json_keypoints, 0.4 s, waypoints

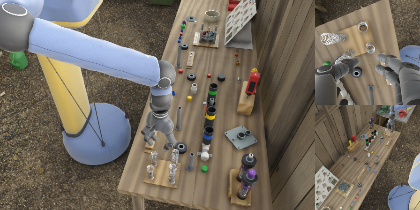R 621 -676 141, -2 2 -100, -90 44 3, 41, tips 0 -32 176, 15 31 178, -15 31 178. Base. Camera 720 -1338 1019, -11 70 -70, 99 16 0
{"arm": {"points": [623.8, -677.6, 261.1, 648.8, -688.8, 140.4, 593.9, -662.3, 141.9], "thumb": [0.0, -32.5, 176.2], "index": [15.2, 31.1, 177.9], "middle": [-15.2, 31.0, 178.0]}, "base": [0.0, 0.0, 0.000]}

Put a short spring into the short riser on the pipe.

{"arm": {"points": [609.8, -696.2, 238.7, 634.7, -709.1, 118.0, 580.2, -680.9, 119.4], "thumb": [0.0, -32.6, 176.2], "index": [15.2, 31.2, 177.9], "middle": [-15.2, 31.2, 177.9]}, "base": [0.0, -0.1, 0.000]}
